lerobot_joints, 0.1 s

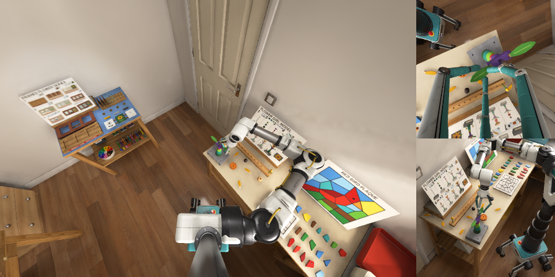R joints 86 51 -87 109 -96 78 -108, 498 -120 230, 16 15 -98, 97 -23 12, 21, tips 0 -21 199, 8 5 196, -17 9 199. Torso joints 419. Base. Camera 51 -7 1157, 49 1 -87, 2 -100 0
{"j1.pos": 86.4, "j2.pos": 50.7, "j3.pos": -87.2, "j4.pos": 109.2, "j5.pos": -96.5, "j6.pos": 78.4, "j7.pos": -108.4, "grip.pos": 12, "thumb_x.pos": 0.0, "thumb_y.pos": -21.1, "thumb_z.pos": 199.0, "index_x.pos": 8.5, "index_y.pos": 5.1, "index_z.pos": 196.4, "middle_x.pos": -17.4, "middle_y.pos": 9.4, "middle_z.pos": 198.9, "t1.pos": 418.6, "forward.pos": 0.0, "left.pos": 0.0, "turn_left.pos": 0.0}

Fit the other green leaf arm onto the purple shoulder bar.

{"j1.pos": 86.3, "j2.pos": 50.7, "j3.pos": -87.2, "j4.pos": 109.2, "j5.pos": -96.5, "j6.pos": 78.4, "j7.pos": -108.4, "grip.pos": 15, "thumb_x.pos": 0.0, "thumb_y.pos": -24.4, "thumb_z.pos": 198.7, "index_x.pos": 9.0, "index_y.pos": 4.9, "index_z.pos": 196.4, "middle_x.pos": -20.8, "middle_y.pos": 11.6, "middle_z.pos": 198.6, "t1.pos": 418.6, "forward.pos": 0.0, "left.pos": -0.2, "turn_left.pos": 0.0}
